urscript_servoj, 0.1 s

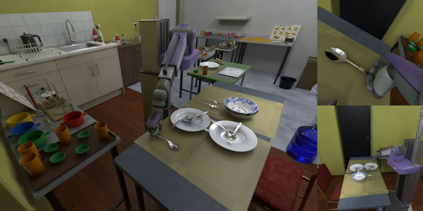R joints 82 64 74 -2 -28 27, 157 -607 -7, 25 0 -97, -22 -98 -5, 0, tips 17 37 104, 19 56 103, 7 33 70, -8 29 64, -17 31 57. Torso joints 693. Base. Camera 482 -1178 609, -41 74 -53, 88 47 -3
servoj([1.4339, 1.1169, 0.074, -0.0336, -0.4802, 0.4667])
rq_move(255)
set_thumb([0.017, 0.037, 0.104])
set_index([0.019, 0.056, 0.103])
set_middle([0.007, 0.033, 0.070])
set_ring([-0.008, 0.029, 0.064])
set_little([-0.017, 0.031, 0.057])
set_torso([0.693])
set_base([0.000, 0.000, 0.0000])

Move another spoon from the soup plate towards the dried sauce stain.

servoj([1.4338, 1.1174, 0.074, -0.0360, -0.4809, 0.4689])
rq_move(253)
set_thumb([0.018, 0.034, 0.105])
set_index([0.019, 0.061, 0.104])
set_middle([0.007, 0.034, 0.080])
set_ring([-0.008, 0.029, 0.073])
set_little([-0.017, 0.031, 0.065])
set_base([0.000, 0.000, 0.0001])
